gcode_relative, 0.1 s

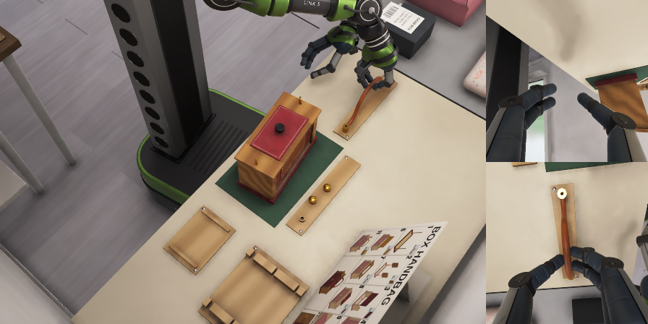R 540 77 887, 0 0 -100, -99 15 0, 6, tips 0 -11 145, 12 12 146, -12 13 146. L 361 79 841, -40 -72 -57, 79 -58 17, 32, tips 0 25 146, 12 -24 147, -12 -24 147. Base. Camera 763 -846 2039, -29 41 -86, 85 52 -4

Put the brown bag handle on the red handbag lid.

T1 G91 G1 X0.0 Y0.0 Z0.0 A0.0 B0.0 C0.0 S0.0
T2 G91 G1 X0.0 Y0.0 Z0.0 A0.0 B0.0 C0.0 S31.9
